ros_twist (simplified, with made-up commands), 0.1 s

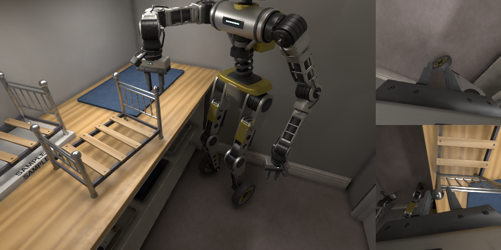R 506 10 1046, 0 0 -100, 59 -81 0, 37. L 49 350 513, 0 0 -100, 71 -71 0, 30. Base. Camera 846 651 1430, -48 -63 -62, -79 61 0

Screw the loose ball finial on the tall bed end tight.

right_twist: {linear: {x: 0.000, y: 0.000, z: 0.000}, angular: {x: 0.00, y: 0.00, z: 0.00}}
right_gripper: {position: 0.018}
left_twist: {linear: {x: 0.000, y: 0.000, z: 0.000}, angular: {x: 0.00, y: 0.00, z: 0.00}}
left_gripper: {position: 0.030}
cmd_vel: {linear: {x: 0.000, y: 0.000}, angular: {z: 0.00}}
